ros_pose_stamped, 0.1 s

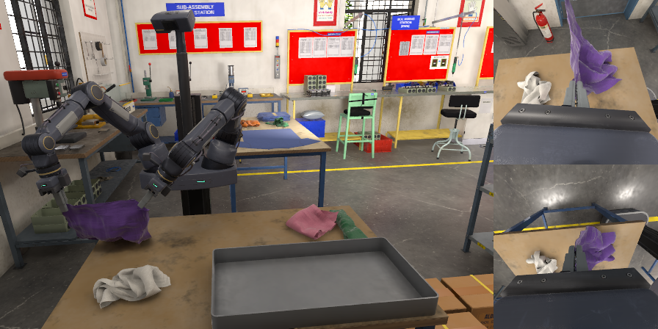R 566 -370 207, -2 14 -99, -100 0 2, 2. L 565 -115 203, -1 -67 -75, -98 14 -11, 2. Base. Camera 1581 164 665, -95 7 -32, 9 100 -3
right_pose: {position: {x: 0.5657, y: -0.3701, z: 0.2069}, orientation: {x: -0.706, y: 0.704, z: 0.056, w: 0.043}}
right_gripper: {position: 0.0019}
left_pose: {position: {x: 0.5647, y: -0.1148, z: 0.2033}, orientation: {x: 0.599, y: -0.717, z: 0.270, w: 0.234}}
left_gripper: {position: 0.0020}
base: {forward: 0.0000, left: 0.0000, turn_left: 0.000}

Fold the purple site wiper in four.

right_pose: {position: {x: 0.5941, y: -0.3704, z: 0.1808}, orientation: {x: -0.707, y: 0.703, z: 0.040, w: 0.060}}
right_gripper: {position: 0.0002}
left_pose: {position: {x: 0.5931, y: -0.1150, z: 0.1774}, orientation: {x: 0.596, y: -0.720, z: 0.284, w: 0.215}}
left_gripper: {position: 0.0001}
base: {forward: 0.0000, left: 0.0001, turn_left: 0.000}
